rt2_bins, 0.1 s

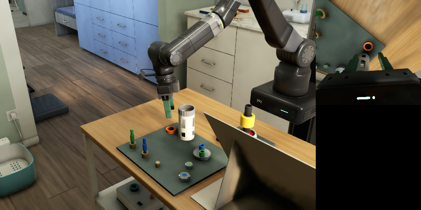R 647 -115 97, -8 9 -99, -73 -68 0, 57. Base. Camera 1340 752 680, -53 -72 -45, -80 60 -3

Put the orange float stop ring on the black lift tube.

0 128 128 120 128 128 128 124 128 128 128
